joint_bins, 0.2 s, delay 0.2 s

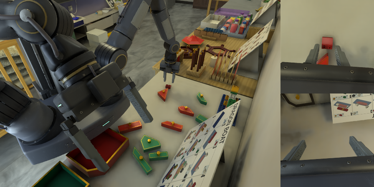R joints -13 13 27 100 -49 51 45, 493 -52 437, 63 12 -77, -19 98 0, 110. L joints 97 28 14 110 -19 24 -133, 87 569 55, 0 0 -100, 89 45 0, 39. Torso joints 544. Base. Camera 662 -159 692, -59 51 -63, 67 74 -3

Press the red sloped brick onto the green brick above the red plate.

128 128 128 128 128 128 128 255 126 133 126 127 126 125 130 90 128 128 128 128
